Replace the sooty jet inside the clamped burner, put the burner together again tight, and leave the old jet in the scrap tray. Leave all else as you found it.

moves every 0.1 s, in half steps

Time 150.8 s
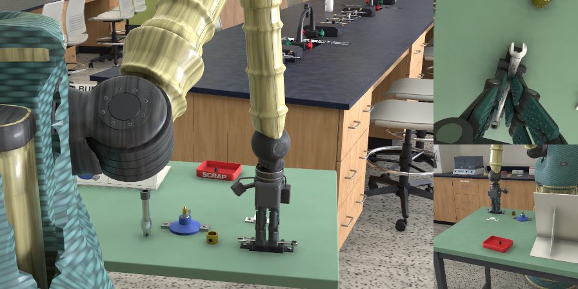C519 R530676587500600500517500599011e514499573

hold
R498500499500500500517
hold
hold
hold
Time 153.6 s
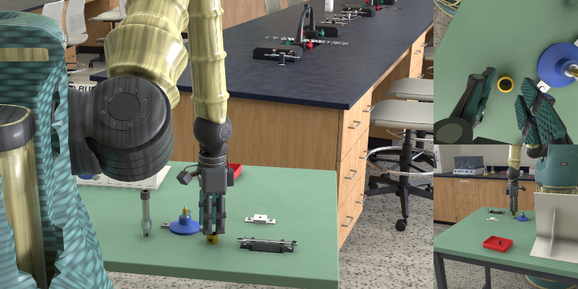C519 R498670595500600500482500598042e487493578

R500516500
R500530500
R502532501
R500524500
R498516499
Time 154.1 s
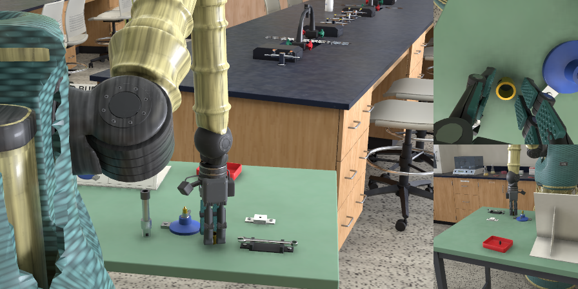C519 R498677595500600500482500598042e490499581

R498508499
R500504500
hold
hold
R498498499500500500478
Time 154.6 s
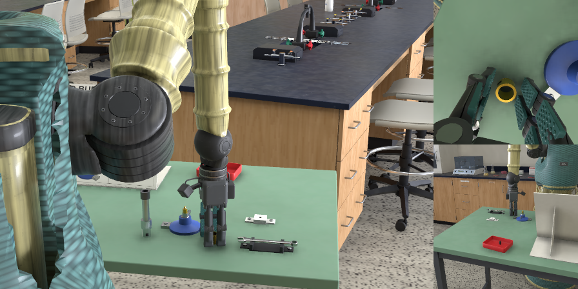C519 R498678595500600500482500598042e491500582

hold
hold
hold
R500500500
hold
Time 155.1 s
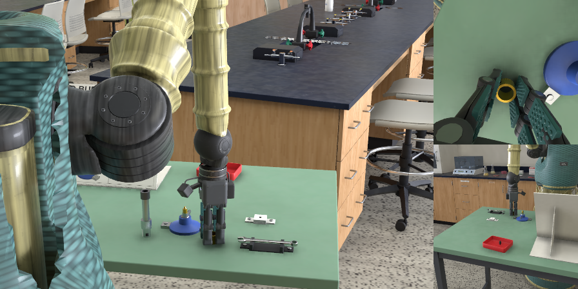C519 R498678595500600500482500598024e491500582

hold
hold
R500500500500500500495
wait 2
R500468500
R497436501
R486414511501496498500
R469412525501490498500
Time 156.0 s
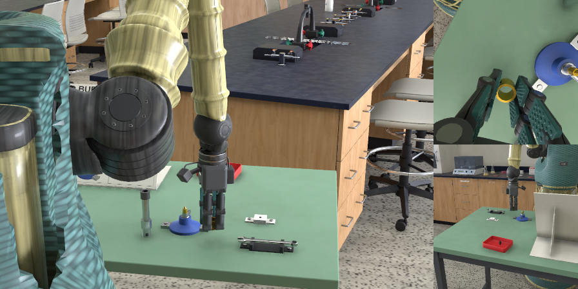C519 R497666596500600501481499598024e483490575

R448440552498486499500
R433478573498486499500
R437508569500490500500
R453524552502492501500
R475530527501494503500
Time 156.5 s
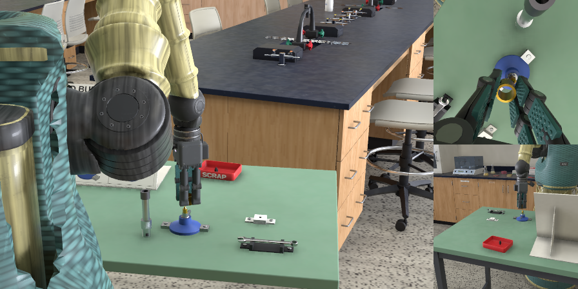C519 R482660612501600500470500595024e460489576

R491530509
R497524501
R500516500
hold
hold
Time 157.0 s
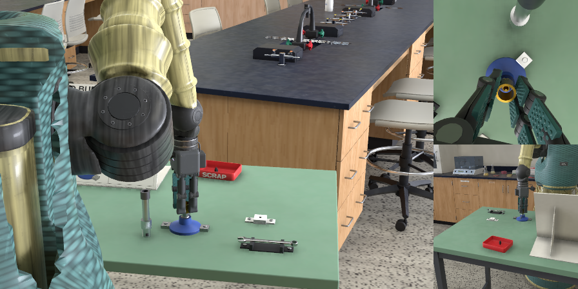C519 R481666613500600500469500595024e463493580

hold
hold
R500508500
R498514499
R498514499
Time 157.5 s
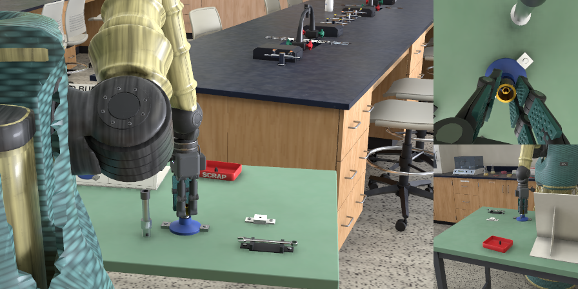C519 R481668613500600500469500595024e463495581

R500510500
R500508500
R498506499
hold
hold
R501500498500500500516
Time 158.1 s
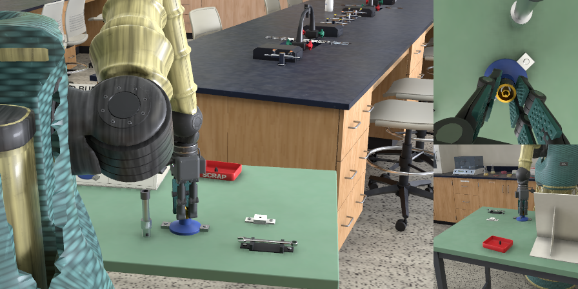C519 R481670613500600500469500595024e464496582

hold
hold
hold
hold
hold
R500468500
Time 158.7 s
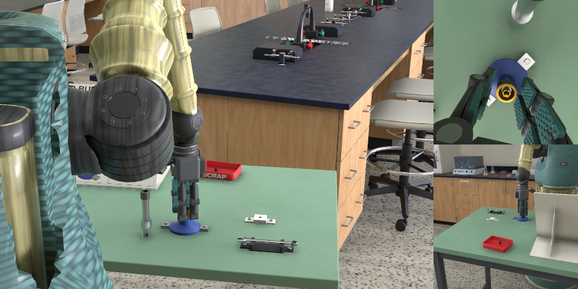C519 R481670613500600500469500595040e464496582

R498434499
R495404497501498498500
R486394493501494498500
R456414481498490499500e446438429
R428444469498486499500e441454440
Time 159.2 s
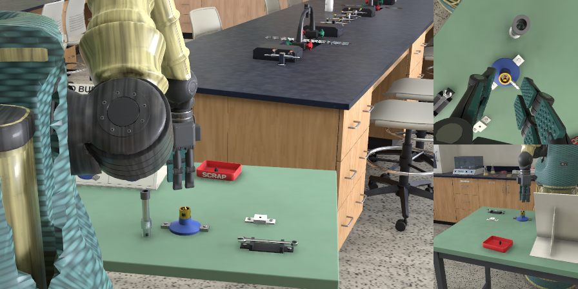C519 R477647611500600501465499594040e453479566

R420474468498486499500e442474456
R425494470499488502500e455488474
R445504476499492502500e470498489
R464506486e484500496
R480510492
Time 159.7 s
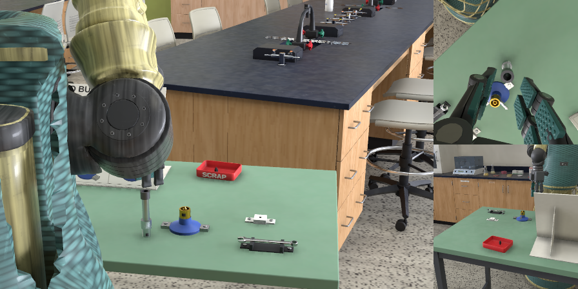C519 R460644604500600500457500590040e441476558

R489508494
R493504496
R496502498500498500500
hold
hold
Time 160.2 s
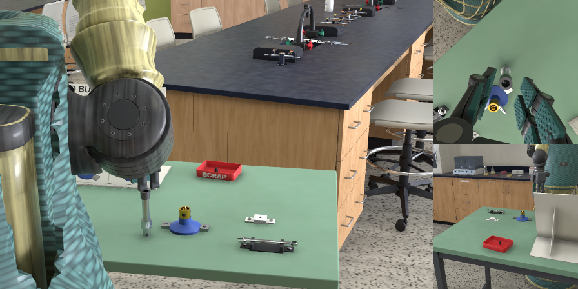C519 R458645604500600500456500590040e441476559

R500520500
R498540499
R500540500
R500528500
R499518497
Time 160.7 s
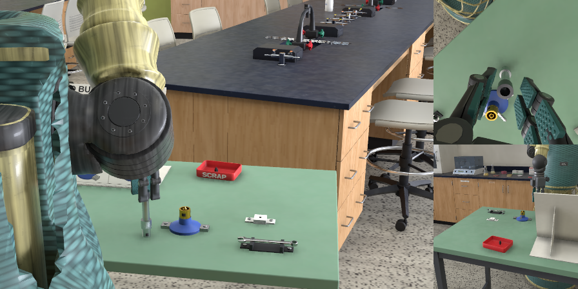C519 R458653604500600500456500590040e444481566

R498512499
hold
R500502500
R501500498500500500460
hold
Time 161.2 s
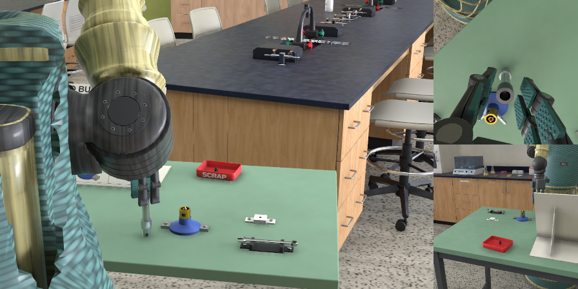C519 R458655604500600500456500590037e444483567

hold
hold
hold
hold
R500472500
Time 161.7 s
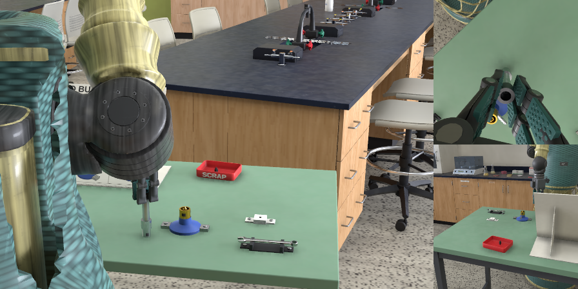C519 R458655603500600500456500590018e445483567

R502440501
R510418503500490500500
R522412509500476500500
R549438523500464500500
R575470534500456500500
